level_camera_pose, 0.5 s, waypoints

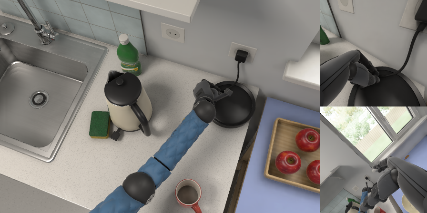R 177 645 -174, -50 16 85, 86 1 50, 96, tips 17 -13 122, 29 106 123, 6 107 125, -18 107 121. L 149 1083 511, 57 79 23, 53 -14 -84, 0, tips 17 -37 125, 24 -53 126, 6 -45 63, -14 -43 56. Camera 1114, -5 92 39, 100 5 0
R544661207450516585586501550096t500500500i500500500m500500500r500500500 L537771378557579523553486416000t500500500i500500500m500500500r500500500

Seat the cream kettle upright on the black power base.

Lt501484495i499514494r500501501
